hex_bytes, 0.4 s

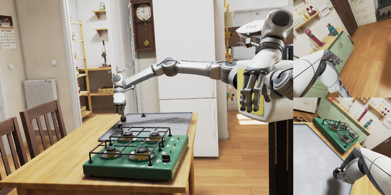R -176 430 1757, -1 100 0, -1 0 -100, 0, tips 17 39 134, 18 61 135, 7 49 68, -11 46 60. L 293 187 828, 0 100 1, 69 0 72, 104, tips 9 10 133, 25 -112 135, 6 -113 135, -11 -113 131. Base. Camera 539, -1 18 98, 100 8 0

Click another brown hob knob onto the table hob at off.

A23A9A6F18138152BFFE9800800800800800800800800800800800800800800800800800800000800800800800800800800800800800800800800800800
